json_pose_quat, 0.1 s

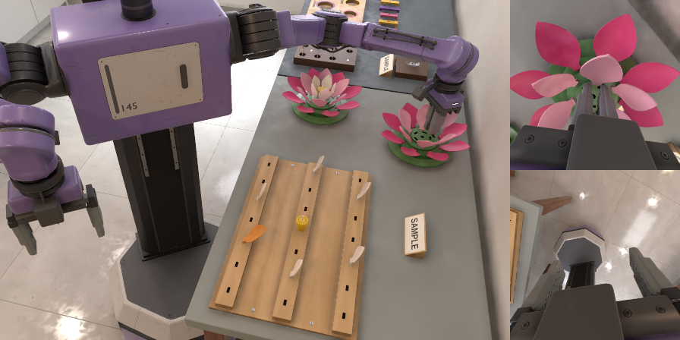R 421 -212 234, 0 0 -100, 0 -100 0, 94. L 226 683 61, 0 1 -100, 100 -7 0, 11. Base. Camera 958 -93 840, -66 25 -70, 35 94 1
{"right": {"position": [0.421, -0.212, 0.234], "rotation": [0.000, 1.000, 0.000, 0.000], "gripper": 0.094}, "left": {"position": [0.226, 0.683, 0.061], "rotation": [0.001, -0.732, -0.682, -0.003], "gripper": 0.011}, "base": [0.000, 0.000, 0.000]}

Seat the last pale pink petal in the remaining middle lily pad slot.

{"left": {"position": [0.226, 0.683, 0.058], "gripper": 0.007}}
